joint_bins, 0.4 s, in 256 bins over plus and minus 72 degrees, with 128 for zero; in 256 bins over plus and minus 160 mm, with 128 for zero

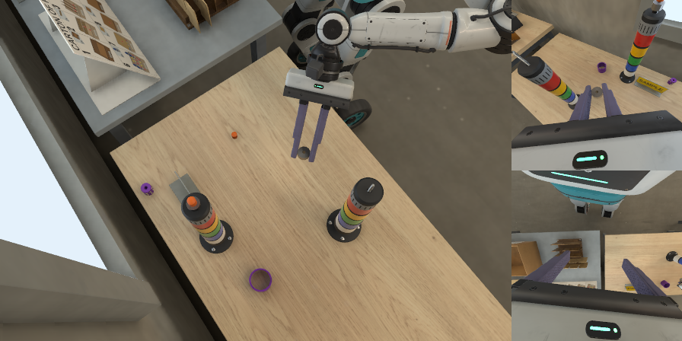R joints 128 4 -83 90 -51 98 -89, 300 53 483, 0 0 -100, 0 100 0, 128. L joints 105 93 -111 125 -139 81 88, 436 550 279, 45 54 -71, 77 -64 0, 26. Torso joints 388. Base. Camera 632 824 1132, -10 -31 -94, -91 41 -4

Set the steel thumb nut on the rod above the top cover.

128 128 128 128 128 128 128 255 151 142 138 122 142 139 95 40 128 128 128 128
